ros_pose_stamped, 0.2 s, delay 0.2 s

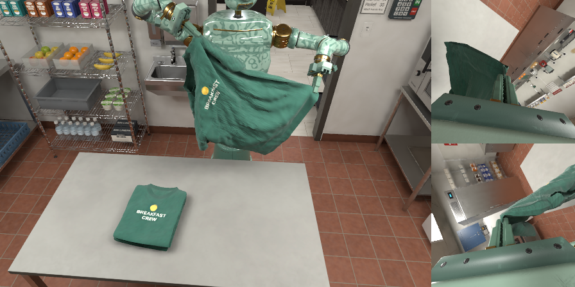R 471 -184 828, 46 73 -50, -26 -43 -87, 2. L 476 329 580, 66 -24 -71, 75 28 60, 3. Base. Camera 1648 -96 1297, -75 -1 -66, -1 100 0
right_pose: {position: {x: 0.4714, y: -0.1843, z: 0.8283}, orientation: {x: -0.833, y: 0.238, z: -0.140, w: 0.480}}
right_gripper: {position: 0.0025}
left_pose: {position: {x: 0.4756, y: 0.3285, z: 0.5803}, orientation: {x: 0.587, y: 0.715, z: 0.129, w: 0.358}}
left_gripper: {position: 0.0033}
base: {forward: 0.0000, left: 0.0000, turn_left: 0.000}

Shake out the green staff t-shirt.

right_pose: {position: {x: 0.4369, y: -0.2013, z: 0.7778}, orientation: {x: -0.846, y: 0.226, z: -0.127, w: 0.465}}
right_gripper: {position: 0.0000}
left_pose: {position: {x: 0.4558, y: 0.3602, z: 0.6443}, orientation: {x: 0.638, y: 0.673, z: 0.192, w: 0.320}}
left_gripper: {position: 0.0049}
base: {forward: -0.0001, left: -0.0001, turn_left: 0.000}
